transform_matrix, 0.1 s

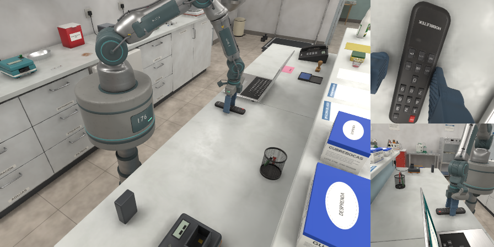R 412 446 913, 0 10 -99, -1 99 10, 61. Camera 802 -647 1613, -43 68 -59, 84 54 0
matrix: -1.000 -0.010 -0.003 0.412 -0.010 0.995 0.101 0.446 0.002 0.101 -0.995 0.913; gripper: 0.061

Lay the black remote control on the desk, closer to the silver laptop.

matrix: -1.000 -0.010 -0.002 0.412 -0.010 0.995 0.101 0.448 0.001 0.101 -0.995 0.920; gripper: 0.065
